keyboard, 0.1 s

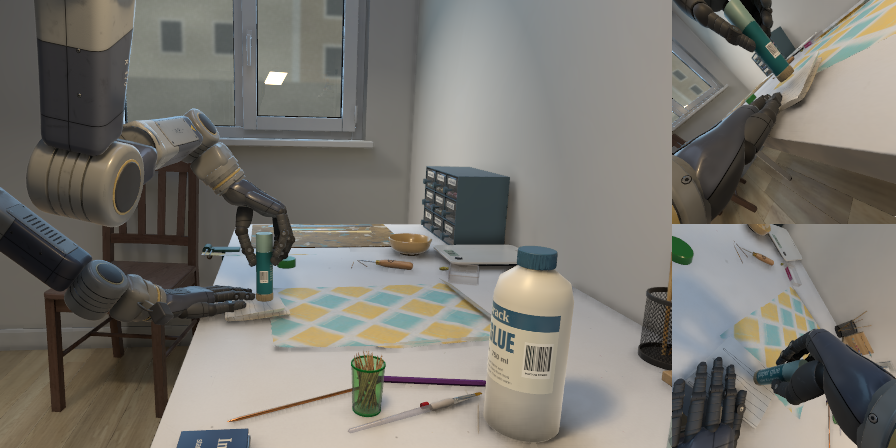R -119 237 876, 7 98 -17, 93 0 36, 21, tips 15 28 124, 22 63 126, 4 64 125, -13 58 122, -28 59 109. L -207 386 868, 29 89 34, -58 45 -68, 29, tips 51 -105 74, 27 -144 97, 4 -154 102, -17 -145 97, -40 -125 83. Camera 1071, 0 20 98, 100 -2 0

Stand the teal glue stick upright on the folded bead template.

R> f5 x15 L> x1 index 0 0 1
